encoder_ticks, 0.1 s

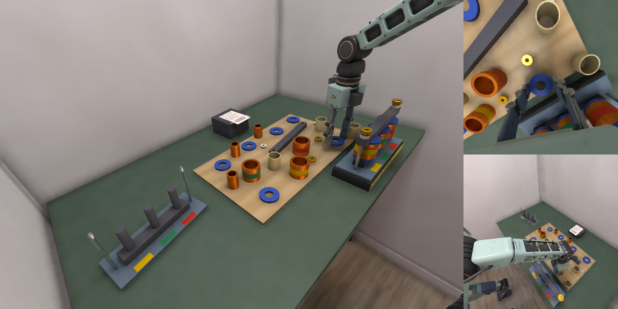R joints 4 54 0 70 1 56 2, 649 -50 858, 0 1 -100, -12 -99 -1, 56. Torso joints 349. Base. Camera 237 562 1276, 74 -36 -57, -50 -86 -9
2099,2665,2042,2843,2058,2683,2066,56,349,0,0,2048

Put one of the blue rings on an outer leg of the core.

2099,2635,2042,2835,2058,2722,2066,50,349,0,0,2048
